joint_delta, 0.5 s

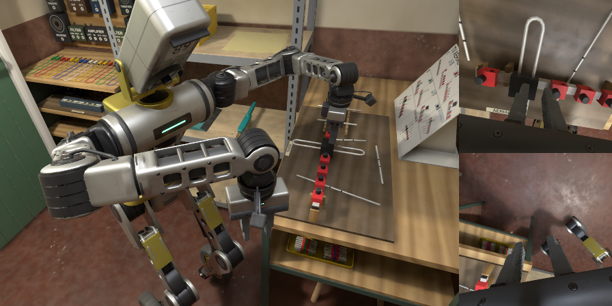R joints 116 19 -102 85 -65 89 96, 455 -50 1011, 0 0 -100, -54 -84 0, 35. L joints 82 87 -69 113 -85 102 51, 345 415 952, 1 0 -100, 43 -90 0, 21. Torso joints 339. Base. Camera 743 -359 1547, -60 52 -61, 68 73 -5

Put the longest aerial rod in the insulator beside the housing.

R500501500501500500500500 L459291472362417461452499 B500500500
